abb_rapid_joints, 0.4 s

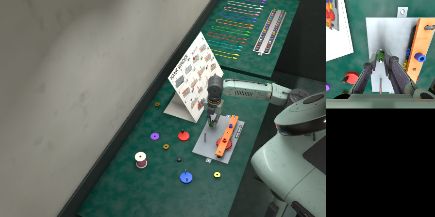R joints 71 96 -82 114 99 -94 -74, 661 -102 53, 0 1 -100, -89 -46 0, 19. Torso joints 602. Base. Camera -140 713 1361, 57 -38 -73, -60 -80 -6
MoveAbsJ [70.7,96.4,-82.1,113.6,99.2,-94.4,-74.0], vmax, fine, tool0;
g_MoveTo 19.1;
Set_torso [601.8];
Set_base [0.0,0.0,0.0];

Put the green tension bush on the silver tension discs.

MoveAbsJ [70.8,96.3,-82.1,113.6,99.1,-94.4,-74.5], vmax, fine, tool0;
g_MoveTo 33.3;
